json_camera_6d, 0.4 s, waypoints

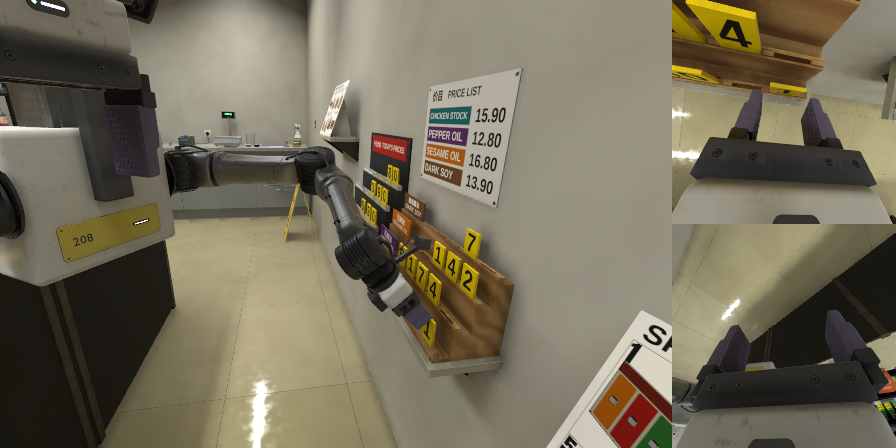R -176 -35 202, -2 95 31, -38 28 -88, 94. L 157 171 633, 64 68 35, 18 31 -93, 50. Base. Camera 454, 2 -95 -31
{"right": {"position": [-0.176, -0.035, 0.202], "rotation": [0.926, 0.134, -0.353, -0.377, 0.283, -0.882], "gripper": 0.094}, "left": {"position": [0.157, 0.171, 0.633], "rotation": [0.745, -0.663, -0.078, 0.181, 0.312, -0.933], "gripper": 0.050}, "base": [0.000, 0.000, 0.000]}

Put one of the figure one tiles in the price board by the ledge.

{"right": {"position": [-0.176, -0.035, 0.202], "rotation": [0.926, 0.134, -0.353, -0.377, 0.284, -0.882], "gripper": 0.094}, "left": {"position": [0.161, 0.175, 0.631], "rotation": [0.744, -0.664, -0.080, 0.178, 0.311, -0.934], "gripper": 0.050}, "base": [0.000, 0.000, 0.000]}
